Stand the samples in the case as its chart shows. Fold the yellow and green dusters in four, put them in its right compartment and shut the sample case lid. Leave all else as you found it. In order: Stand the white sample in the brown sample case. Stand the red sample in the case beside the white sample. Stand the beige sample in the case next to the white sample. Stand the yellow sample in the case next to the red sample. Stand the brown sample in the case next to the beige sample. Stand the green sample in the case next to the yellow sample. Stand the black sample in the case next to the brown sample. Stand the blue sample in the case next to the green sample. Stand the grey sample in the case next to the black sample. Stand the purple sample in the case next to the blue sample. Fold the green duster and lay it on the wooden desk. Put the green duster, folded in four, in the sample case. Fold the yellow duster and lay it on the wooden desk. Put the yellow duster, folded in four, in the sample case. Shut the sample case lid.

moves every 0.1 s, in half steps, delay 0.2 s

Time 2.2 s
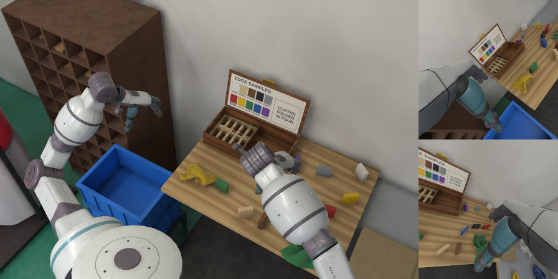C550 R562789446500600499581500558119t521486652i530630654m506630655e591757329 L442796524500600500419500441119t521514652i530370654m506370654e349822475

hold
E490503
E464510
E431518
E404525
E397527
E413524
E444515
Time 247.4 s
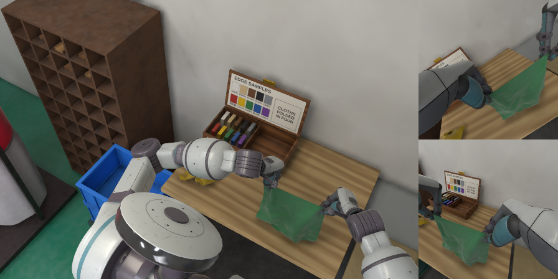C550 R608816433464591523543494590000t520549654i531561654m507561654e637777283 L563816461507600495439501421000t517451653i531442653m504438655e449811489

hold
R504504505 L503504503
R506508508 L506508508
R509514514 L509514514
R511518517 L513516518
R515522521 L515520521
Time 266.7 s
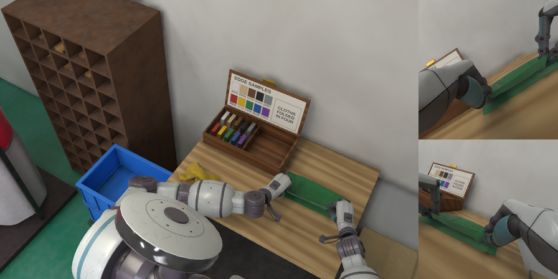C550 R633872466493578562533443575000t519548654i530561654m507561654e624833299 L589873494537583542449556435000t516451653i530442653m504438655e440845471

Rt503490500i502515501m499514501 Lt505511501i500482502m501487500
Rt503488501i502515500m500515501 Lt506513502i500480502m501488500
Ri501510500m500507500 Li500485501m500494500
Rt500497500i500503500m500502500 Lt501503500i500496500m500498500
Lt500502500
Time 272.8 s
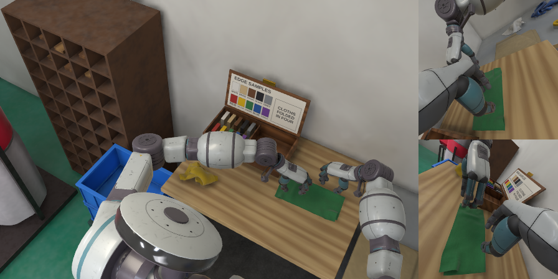C550 R629857486495600506428492569039t521528653i530588655m506588654e631809359 L595856480508600503402507520040t521472654i530412655m506411654e453806490

R464536544492472491500 L555538488501532510500e587502476
R467530538494476492500 L548534489499528508500
R473524528495480494500 L536524490501520507500
R480516522496486495500 L525520492500514506500
R489508512 L513510497501508502500
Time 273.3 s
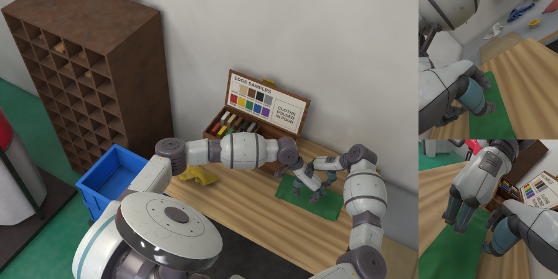C550 R621865497500600500414501550039t521528653i530588655m506588654e622808379 L607865477499600501410499544040t521472654i530412655m506411654e474807484

R494504505499498498500
hold
hold
hold
R502504499 L500504500
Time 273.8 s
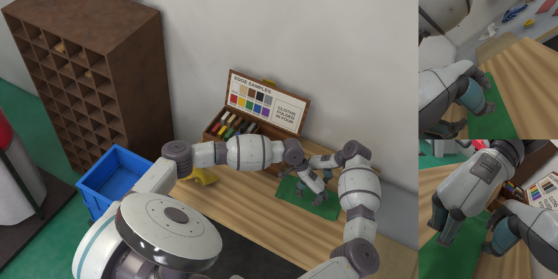C550 R620866498502600499412502547039t521528653i530588655m506588654e620808383 L608866477498600501412498548040t521472654i530412655m506411654e477808483

R500508497 L501508502
R500512494 L503512500
R500514494 L503514500
R502518493 L503518500
R501520492 L501520502
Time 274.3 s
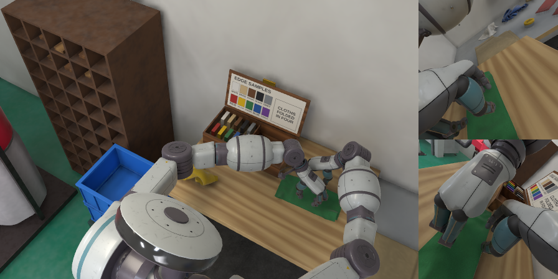C550 R620868497502600498412502547039t521528653i530588655m506588654e620809382 L609868477498600501412498548040t521472654i530412655m506411654e477809482

R499520493 L501520502
R499516493 L501518502
R499514496 L503514500
R500510494502500499500 L502510499
L500504500
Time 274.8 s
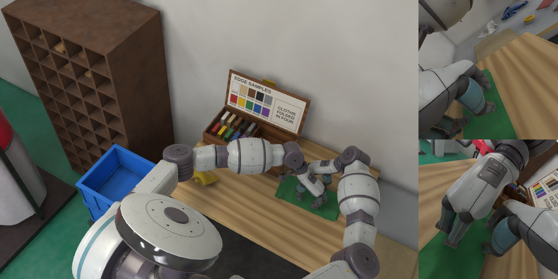C550 R620873496502600499412502548039t521528653i530588655m506588654e620811380 L609873477498600501412498547040t521472654i530412655m506411654e478811481

L500502500
R498500501
L500500500498500501500
hold
hold
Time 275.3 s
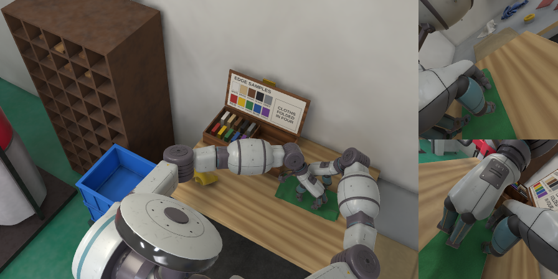C550 R620873495502600499412502548039t521528653i530588655m506588654e620812379 L609873477498600501412498547040t521472654i530412655m506411654e478811481

R500502500 L500502500
R500504500 L500504500
R500508500 L500508500
R500508500 L500508500
R500508500 L500508500
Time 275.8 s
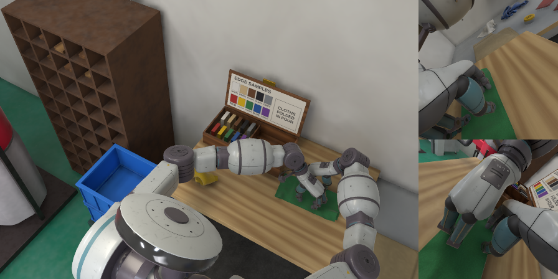C550 R620874495502600499412502548039t521528653i530588655m506588654e620812379 L609874477498600500412498547040t521472654i530412655m506411654e478812481

R500508500 L500508500
R500510500 L500508500
R501510502 L500508500
R501508502
L500508500501500502500
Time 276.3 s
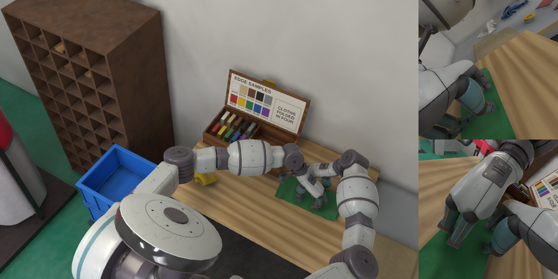C550 R620876495502600499412502547039t521528653i530588655m506588654e620813379 L609875477498600500412498547040t521472654i530412655m506411654e478812480

hold
Ri500501500
L498508501i500499500
hold
R503506500
hold
R503508500 Lt501500499
hold
L500510500
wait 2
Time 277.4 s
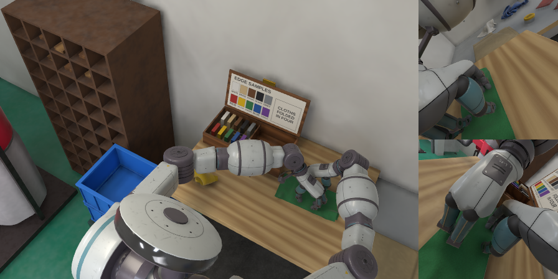C550 R620876495502600500412502547040t521528653i530588654m506588654e619813380 L609875477498600500412498547040t522472653i530412654m506411654e478813480

Rm500501500
Ri499501501 Lt500496500i500502500m500501500
Lt500492499i500505499m500503499
Lt501490498i500506499m500504499
R501510502t500503500i500497500m500497500 Lt501485497i500511498m500506499
R501510502t500504500i500494499m500496500 Lt502477493i500516496m500509498
Rm500495500 Lt502477493i500516496m500509498
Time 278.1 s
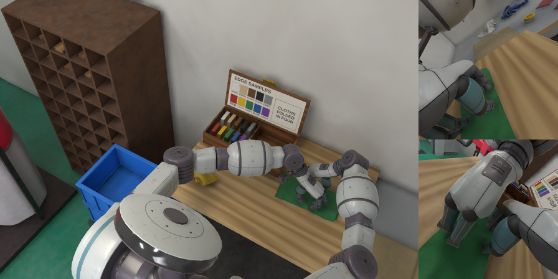C550 R620876495502600500412502547039t521528653i529588655m506588654e619813380 L609875477498600501412498547025t522462651i529418653m506416653e478813480

R503508500t500503500i500495500m500495500 L500508503t502483494i500513496m501508498
Rt500503500m500496500 Lt501489497i500510498m501506499
Rt500503500i500496500m500496500 L500508500t501488496i500511497m500506499
Rt500503500i500495500m500495500 Lt501487495i500512496m500505499
R504510499t500504500i500495500 Lt502485495i500513496m500506499
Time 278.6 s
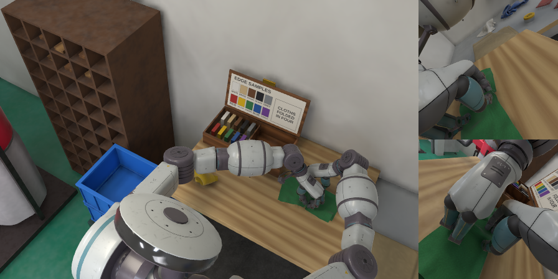C550 R620876496502600500412502547029t522533653i529582655m506582654e619813380 L609875477498600501412498547000t523448648i530428652m506426651e478813480

Ri500495500m500495500 Lt502485494i499514496m500506499
Rt500504500i500494500m500495500 Lt501484494
Rt500504500i500494500m500495500 Lt501483493i499516494m500506498
Ri500494500m500495500 Lt502482493i500516494m500506498
R503512500t500504500i500493499m500495500 Lt502481493
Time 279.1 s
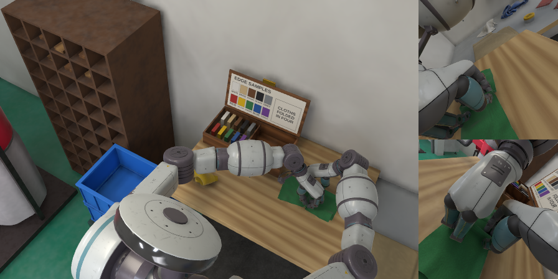C550 R620876495502600500412502548016t522538653i529576655m506574654e619813380 L609875477498600501412498547000t523448649i529429653m506429652e478813480

Rt499504500i500493499m500495500 L501510502m501506498
R504510499t499504500i500493499m500495500 Li500517494m501507498
Rt499505500m500495500 Lt502481492
Rt500502500i500494500m500494500 Lt502480491i500518493
R504510499i500495500m500499499 L500510500t502479491i499518493m500508497
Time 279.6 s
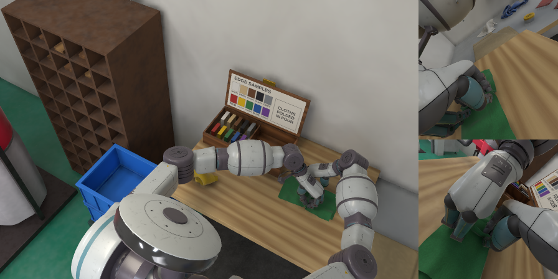C550 R619876495502600500412502548008t522540654i529569655m506569655e619814380 L609875477498600501412498547000t523448650i530429653m506430653e478813480

R504512499i500494499 L500510500
Rt499510497i500495498m501496498
R504510499t501521493i500489495m501491497 Lt502478491i500519493
R503510500t502532488i499483492m501487495 L501510502
Rt502533487i499481491m501488495
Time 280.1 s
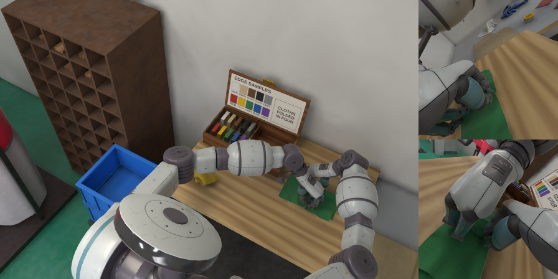C550 R620876495502600500412502547001t523543653i530563654m506567655e619813379 L609875477498600501412498547000t523448650i529429654m506431653e478813480

L500510500t502477490i499519492m501508496
hold
Rm500490495
hold
Rm500489495
Rt502533487
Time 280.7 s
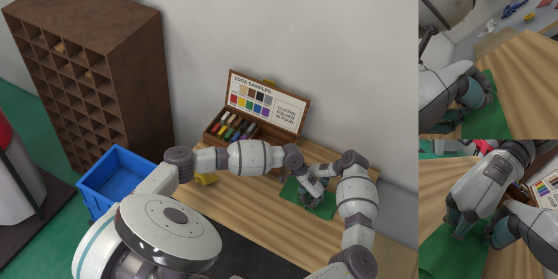C550 R620876495502600499412502548000t523544653i529564654m506564654e619813380 L609875477498600501412498547000t524448651i531430654m507431653e479812480

Ri499479491
hold
Rt502533486m502489494
Rt502534486i498478490
hold
hold
